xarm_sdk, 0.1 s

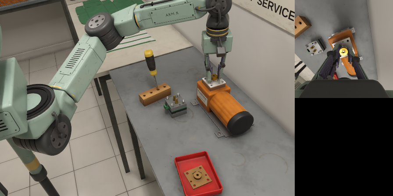R 778 69 137, 0 0 -100, 93 -37 0, 23. Base. Camera 375 -552 665, 19 74 -64, 93 -34 -11
arm.set_servo_cartesian([778.5, 69.4, 137.1, -179.9, -0.2, 68.2])
arm.set_gripper_position(160)
base.move(0.0, 0.0, 0.0)

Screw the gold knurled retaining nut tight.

arm.set_servo_cartesian([778.5, 69.6, 137.2, -179.9, -0.2, 59.2])
arm.set_gripper_position(266)
base.move(0.1, 0.0, 0.0)
